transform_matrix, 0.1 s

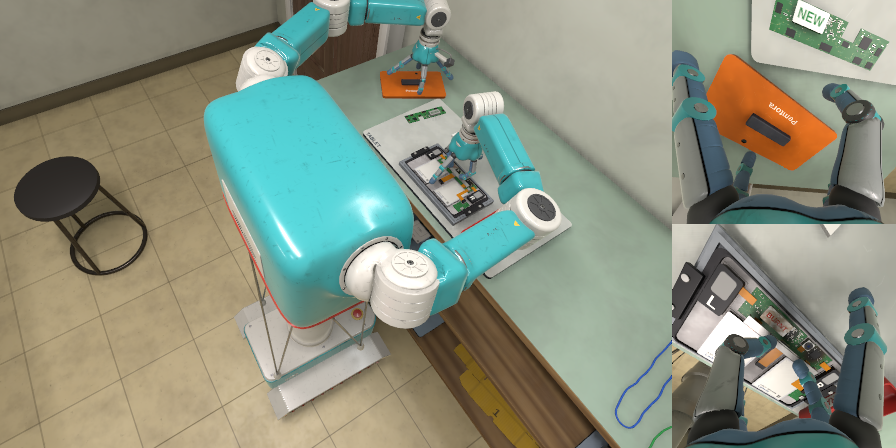R 468 9 54, 0 -1 -100, 5 -100 1, 30, tips 0 -20 122, 84 0 118, 0 23 123, -84 0 118. L 583 352 66, -1 0 -100, -55 -83 0, 106, tips 0 60 123, 96 0 109, 0 -60 124, -96 0 108. Base. Camera -171 -426 889, 27 44 -85, 88 -48 3
right matrix: 0.999 0.049 -0.003 0.468 0.049 -0.999 -0.010 0.009 -0.003 0.010 -1.000 0.054; gripper: 0.030; thumb: 0.000 -0.020 0.122; index: 0.084 0.000 0.118; middle: 0.000 0.023 0.123; ring: -0.084 0.000 0.118
left matrix: 0.835 -0.551 -0.006 0.583 -0.551 -0.835 0.003 0.352 -0.007 0.001 -1.000 0.066; gripper: 0.106; thumb: 0.000 0.060 0.123; index: 0.096 0.000 0.109; middle: 0.000 -0.060 0.124; ring: -0.096 0.000 0.108
base: 0.000 0.000 0.000

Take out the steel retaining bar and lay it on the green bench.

right matrix: 0.999 0.049 -0.003 0.470 0.049 -0.999 -0.011 0.003 -0.004 0.010 -1.000 0.062; gripper: 0.016; thumb: 0.000 0.011 0.100; index: 0.078 0.000 0.121; middle: 0.000 -0.022 0.084; ring: -0.078 0.000 0.121
left matrix: 0.756 -0.655 0.002 0.564 -0.655 -0.756 0.001 0.305 0.001 -0.002 -1.000 0.066; gripper: 0.092; thumb: 0.000 0.055 0.123; index: 0.097 0.000 0.109; middle: 0.000 -0.049 0.124
